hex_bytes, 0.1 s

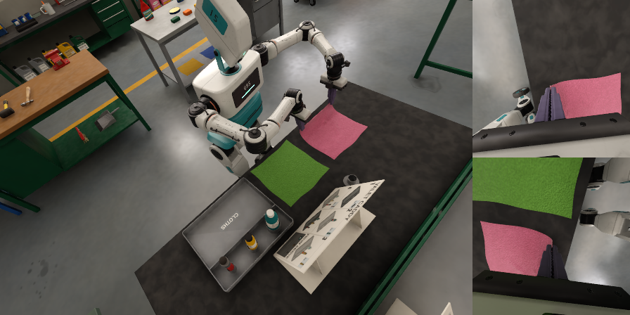R 148 978 858, 17 98 12, -66 3 75, 2. L 336 979 1020, 2 100 -1, 66 -2 -75, 2. Base. Camera 1044, -17 80 58, 98 21 0

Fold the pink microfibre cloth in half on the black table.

7E873276E8268017F5FFF8008CE76E7E480C802FFF800800800
